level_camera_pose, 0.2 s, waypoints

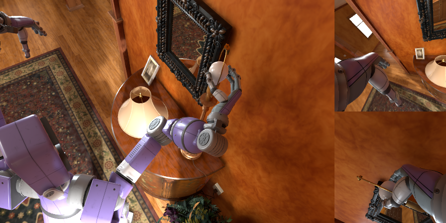R 182 544 458, -35 -26 90, 93 0 36, 55, tips 15 11 125, 21 81 125, 4 81 125, -13 76 122. L -474 611 638, 0 100 0, -20 0 -98, 96, tips 15 12 123, 21 -106 124, 4 -106 125, -13 -107 122. Camera 1246, 3 87 50, 100 -3 0
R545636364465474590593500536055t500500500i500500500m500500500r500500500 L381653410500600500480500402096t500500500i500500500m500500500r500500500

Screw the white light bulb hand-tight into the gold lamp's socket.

R545636365481474595598500520040t500507500i500497499m500497500
